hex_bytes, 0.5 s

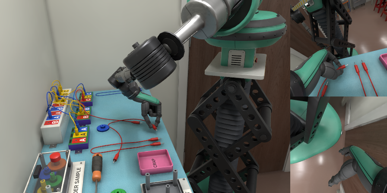R 457 869 1138, 64 73 -24, -63 68 37, 96, tips 15 -12 123, 21 106 124, 4 106 125, -13 107 122, -28 104 102. L 19 484 793, 10 97 -24, -92 0 -38, 0, tips 15 -35 124, 16 -56 125, 6 -44 66, -10 -42 59, -21 -40 54. Base. Camera 1319, -1 42 91, 100 3 0

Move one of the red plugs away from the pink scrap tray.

80080080080080080000080080080080080080080080080080080080080080080075174A8B38448076FAFFD8008248107FF7DE8148017FD81080080780A800800800800800800
